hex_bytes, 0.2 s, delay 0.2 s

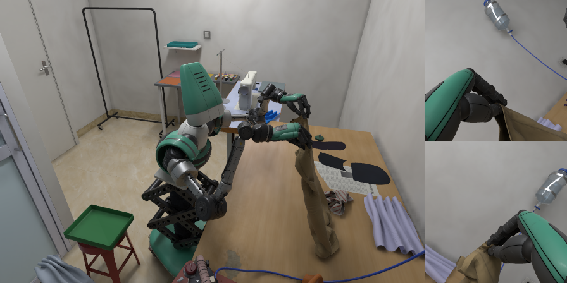R 318 477 779, 72 70 -5, 70 -72 -5, 0, tips 14 40 126, 23 51 126, 7 52 127, -10 43 56, -22 42 51. L 401 491 1045, 51 67 -54, -46 74 49, 0, tips 15 -41 125, 26 -48 125, 6 -49 126, -11 -43 56, -22 -41 51. Base. Camera 1731, -1 51 86, 100 1 0

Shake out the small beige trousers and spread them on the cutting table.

8058B9738800800800FFF80080080080080080080080080080080080080080080080173474A800800800FFF800800800800800800800800800800800800800800800800800800
